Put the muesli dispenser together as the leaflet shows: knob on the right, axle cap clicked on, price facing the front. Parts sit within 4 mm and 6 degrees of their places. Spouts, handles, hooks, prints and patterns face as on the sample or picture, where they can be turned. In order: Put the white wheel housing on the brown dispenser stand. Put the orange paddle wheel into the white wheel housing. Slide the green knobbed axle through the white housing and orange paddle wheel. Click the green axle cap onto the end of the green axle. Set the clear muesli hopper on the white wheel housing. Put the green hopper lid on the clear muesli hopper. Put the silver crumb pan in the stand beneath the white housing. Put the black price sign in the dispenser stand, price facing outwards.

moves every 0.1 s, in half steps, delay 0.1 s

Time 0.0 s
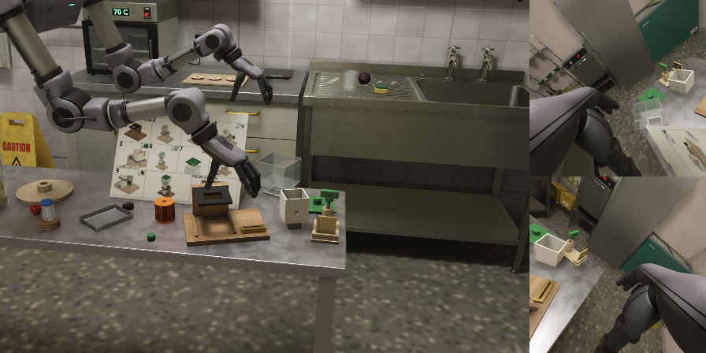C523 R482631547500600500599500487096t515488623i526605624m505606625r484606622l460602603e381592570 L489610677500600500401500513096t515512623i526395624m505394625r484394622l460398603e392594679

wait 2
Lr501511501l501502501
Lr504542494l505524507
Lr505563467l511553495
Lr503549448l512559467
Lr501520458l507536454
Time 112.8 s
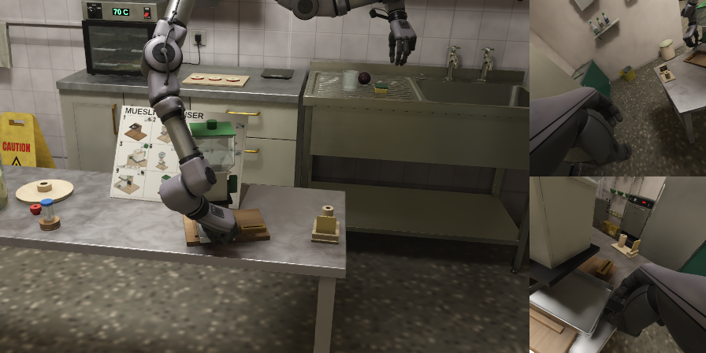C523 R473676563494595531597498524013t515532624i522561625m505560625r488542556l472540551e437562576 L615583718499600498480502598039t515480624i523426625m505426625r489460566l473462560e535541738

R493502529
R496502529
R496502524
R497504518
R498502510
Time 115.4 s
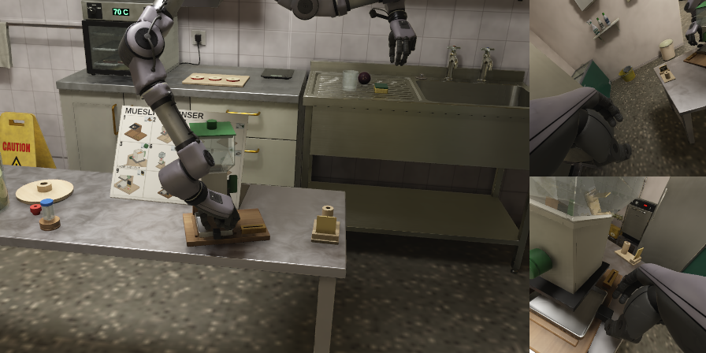C523 R471668569495595530596497526036t515521624i523572625m505572626r489540566l473538559e427553572 L615583718499600498480502598039t515480624i523426625m505426625r489460566l473462560e535541738

R541468500490472488500i500496500
R549476503489470486500t500504500i500495500m500496500
R556482508489470486500t500504499i500498500
R557484510489470486500t501515496i499493498m500493497r500501498l500500498
R560486513489468486500t500501500i500499500m500499500r500500501l500500501
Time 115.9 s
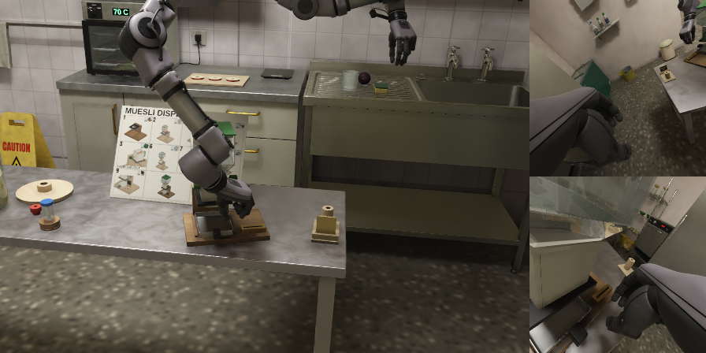C523 R484660569500598519586490551023t515528624i522566625m505565625r489540566l473538559e429546566 L615583718499600498480502598039t515480624i523426625m505426625r489460566l473462560e535541738

R561490512489468486500t501507498i500496499m500496499r500500499l500500499
R564492515489470486500t500494502i500502501m500503502r500500501l500500501
R562492516489470486500m500503501
R565492516489470486500r500500501
R566492518489470486500
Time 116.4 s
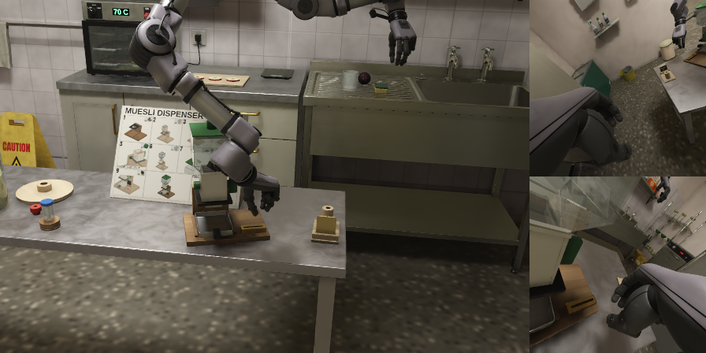C523 R501658573509599509565487575021t515529624i522565625m505565625r489540566l473538559e434551567 L615583718499600498480502598039t515480624i523426625m505426625r489460566l473462560e535541738

R566492518489470486500
R566494518489470486500
R569494518489470486500
R569496518489470486500
R568496516489470486500
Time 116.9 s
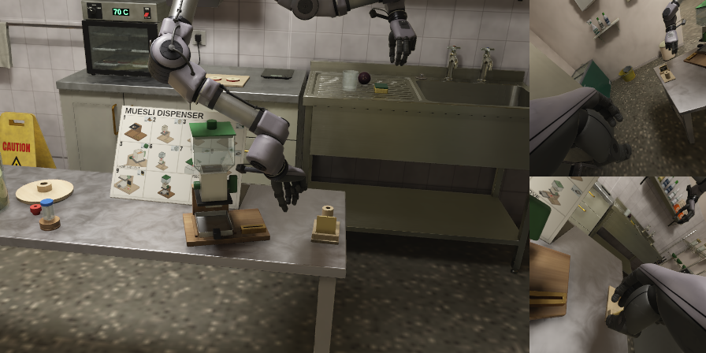C523 R520656578520598503539489591022t515528625i522565625m505566625r489540566l473538559e443560572 L615583718499600498480502598039t515480624i523426625m505426625r489460566l473462560e535541738

R569498518489470486500
R564500518490472488500
R555504514490474488500
R545510510491478489500
R532514507494484492500
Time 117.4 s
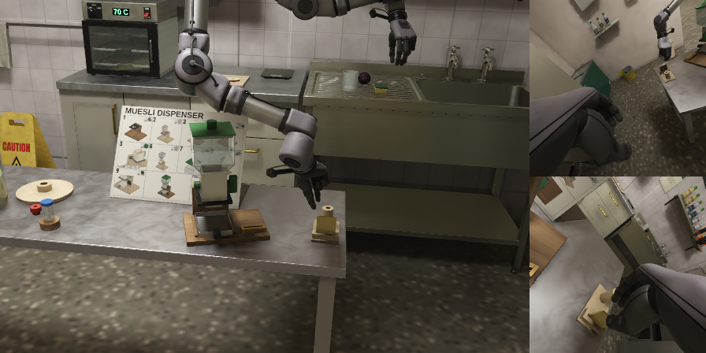C523 R536656582531595501515494599022t515528625i522565625m505566625r489540566l473538559e456569580 L615583718499600498480502598039t515480624i523426625m505426625r489460566l473462560e535541738

R517514504495490497500
hold
hold
hold
hold
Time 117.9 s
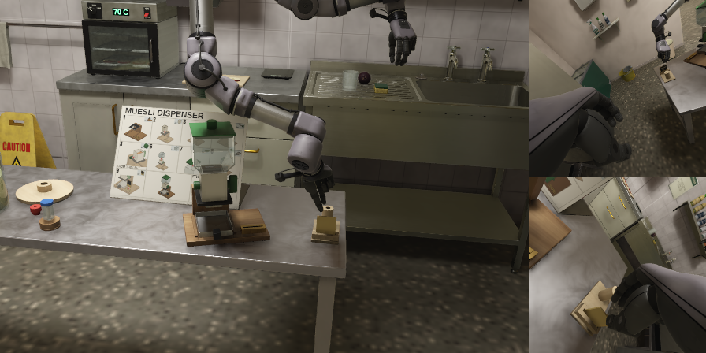C523 R541658583534594500506498600022t515528625i522565625m505566625r489540566l473538559e462572584 L615583718499600498480502598039t515480624i523426625m505426625r489460566l473462560e535541738

R504514499
R512528498
R517536502
R514536501
R511534501
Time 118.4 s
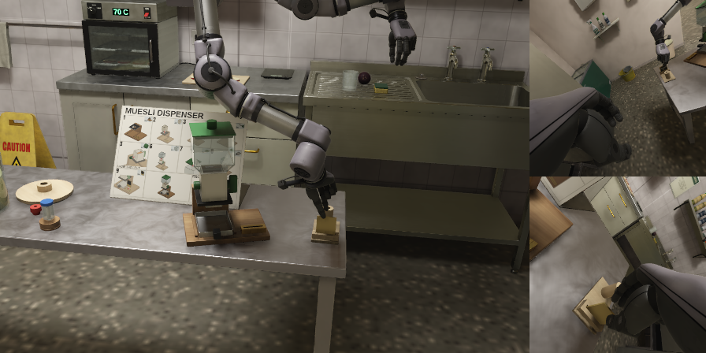C523 R543663583534594500506497600022t515528625i522565625m505566625r489540566l473538559e468573587 L615583718499600498480502598039t515480624i523426625m505426625r489460566l473462560e535541738

R510530500500500500500
R510524500
R507518499
hold
hold
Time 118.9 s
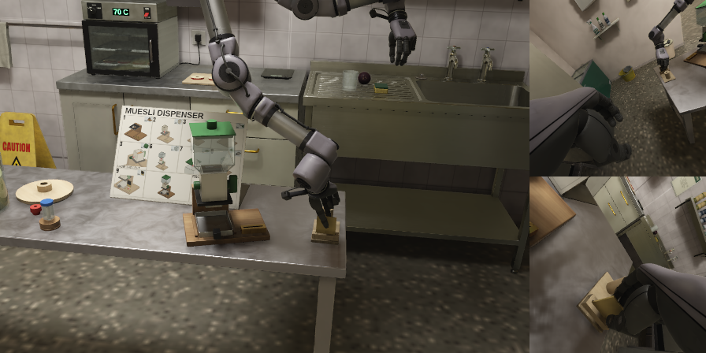C523 R546671583534594501506497600022t515528625i522565625m505566625r489540566l473538559e479573592 L615583718499600498480502598039t515480624i523426625m505426625r489460566l473462560e535541738

R500500500
Rt500503500i500499500m500498500
Rt500506500i500495500m500495500
Rt500506500m500495500
Rt500505500i500495500m500495500
Rt500505500i500495500m500495500
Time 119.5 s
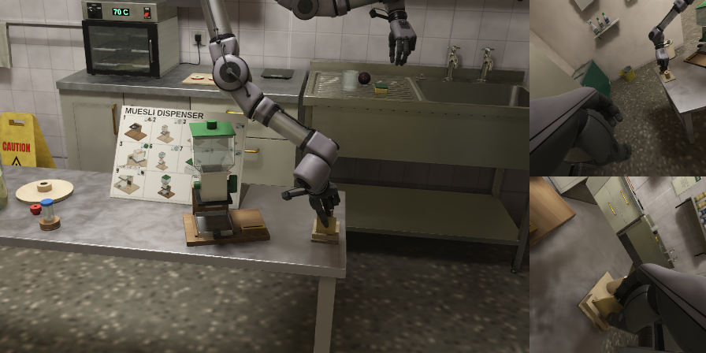C523 R546671583534594500506497600013t515533625i522561625m505561625r489540566l473538559e480573592 L615583718499600498480502598039t515480624i523426625m505426625r489460566l473462560e535541738

Rt500505500i500495500m500495500
Rt500505500i500495500m500494500
Rt500505500i499495500m500494500
Rt500502499i500499499m500499499
Rt501515494i499493497m500494496r500500499l500500499
